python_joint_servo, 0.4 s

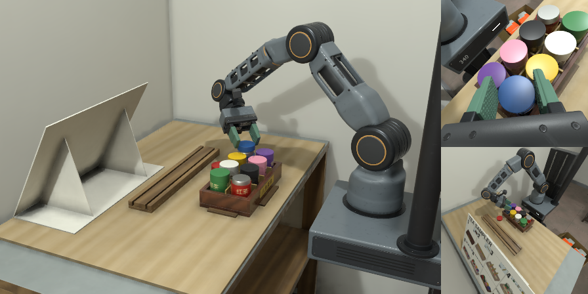R joints 17 38 91 24 105 22, 430 -34 926, -60 60 -52, 71 71 0, 51. Torso joints 422. Base. Camera -54 1205 1444, 39 -84 -38, -91 -41 0
arm.servo_j([0.295, 0.665, 1.589, 0.428, 1.824, 0.390])
arm.gripper.move(0.051)
torso.move(0.422)
base.move(0.000, 0.000, 0.000)

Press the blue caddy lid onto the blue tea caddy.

arm.servo_j([0.295, 0.694, 1.594, 0.423, 1.790, 0.374])
arm.gripper.move(0.041)
